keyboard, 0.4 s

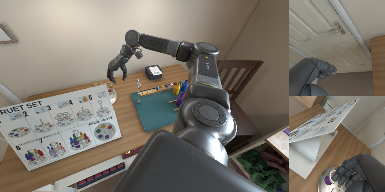R -132 388 481, -1 100 0, -91 0 -42, 35, tips 15 21 124, 21 71 126, 4 72 125, -13 72 122, -27 74 109. L -578 145 78, 0 100 0, 81 0 -59, 96, tips 15 12 123, 21 -106 124, 4 -106 125, -13 -107 122, -28 -104 102. Base. Head -54 46. Camera 603, 2 73 68, 100 -2 0

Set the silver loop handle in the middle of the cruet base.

R> d72 r24 w3 e3 x2 thumb 0 -4 1 index 0 3 0
